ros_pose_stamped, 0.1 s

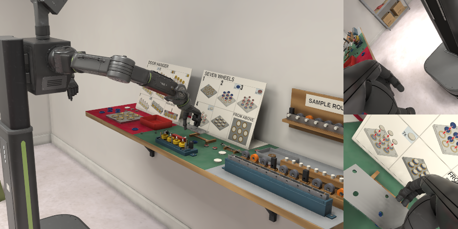R 537 -489 80, 0 0 -100, 100 0 0, 45, tips 13 6 105, 20 63 105, 6 63 105, -8 35 47, -18 35 43. L 312 356 78, 0 0 -100, 14 99 0, 18, tips 13 -18 104, 13 -61 106, 6 -37 62, -8 -34 55, -18 -33 50. Base. Camera -619 -1915 640, 57 78 -27, 81 -59 1
right_pose: {position: {x: 0.5367, y: -0.4886, z: 0.0802}, orientation: {x: 0.707, y: 0.707, z: 0.002, w: 0.002}}
right_gripper: {position: 0.0448}
right_thumb: {thumb_x: 0.0127, thumb_y: 0.0060, thumb_z: 0.1049}
right_index: {index_x: 0.0198, index_y: 0.0634, index_z: 0.1051}
right_middle: {middle_x: 0.0056, middle_y: 0.0635, middle_z: 0.1051}
right_ring: {ring_x: -0.0082, ring_y: 0.0352, ring_z: 0.0475}
right_little: {little_x: -0.0184, little_y: 0.0351, little_z: 0.0432}
left_pose: {position: {x: 0.3122, y: 0.3562, z: 0.0782}, orientation: {x: -0.071, y: -0.997, z: -0.001, w: 0.001}}
left_gripper: {position: 0.0181}
left_thumb: {thumb_x: 0.0127, thumb_y: -0.0181, thumb_z: 0.1043}
left_index: {index_x: 0.0126, index_y: -0.0608, index_z: 0.1056}
left_middle: {middle_x: 0.0056, middle_y: -0.0368, middle_z: 0.0622}
left_ring: {ring_x: -0.0081, ring_y: -0.0337, ring_z: 0.0552}
left_little: {little_x: -0.0176, little_y: -0.0329, little_z: 0.0502}
base: {forward: 0.0000, left: 0.0000, turn_left: 0.000}

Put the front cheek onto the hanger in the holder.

right_pose: {position: {x: 0.4728, y: -0.4975, z: 0.0815}, orientation: {x: 0.707, y: 0.707, z: 0.001, w: -0.001}}
right_gripper: {position: 0.0301}
right_thumb: {thumb_x: 0.0136, thumb_y: 0.0262, thumb_z: 0.1029}
right_index: {index_x: 0.0188, index_y: 0.0531, index_z: 0.1033}
right_middle: {middle_x: 0.0052, middle_y: 0.0531, middle_z: 0.1022}
right_ring: {ring_x: -0.0082, ring_y: 0.0353, ring_z: 0.0473}
right_little: {little_x: -0.0180, little_y: 0.0343, little_z: 0.0438}
left_pose: {position: {x: 0.3120, y: 0.3562, z: 0.0781}, orientation: {x: -0.071, y: -0.997, z: -0.002, w: 0.000}}
left_gripper: {position: 0.0178}
left_thumb: {thumb_x: 0.0129, thumb_y: -0.0179, thumb_z: 0.1046}
left_index: {index_x: 0.0125, index_y: -0.0605, index_z: 0.1054}
left_middle: {middle_x: 0.0056, middle_y: -0.0368, middle_z: 0.0624}
left_ring: {ring_x: -0.0081, ring_y: -0.0339, ring_z: 0.0544}
left_little: {little_x: -0.0174, little_y: -0.0329, little_z: 0.0504}
base: {forward: -0.0001, left: 0.0000, turn_left: 0.000}
